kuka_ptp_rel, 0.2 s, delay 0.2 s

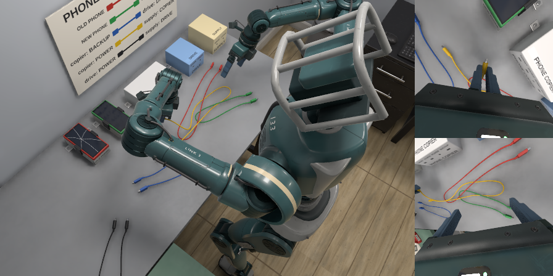R joints 105 69 -108 120 97 -64 50, 416 -232 160, 16 30 -94, 0 -95 -30, 110. L joints 103 16 -118 89 93 -70 110, 506 75 98, 15 12 -98, 63 -77 0, 10. Torso joints 435. Base. Camera -4 568 1122, 27 -44 -85, -80 -60 5

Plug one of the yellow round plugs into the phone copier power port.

L: PTP_REL {A1 -1.03, A2 -2.91, A3 0.17, A4 -3.81, A5 0.60, A6 1.16, A7 -8.25}
L: GRIP(0.0)
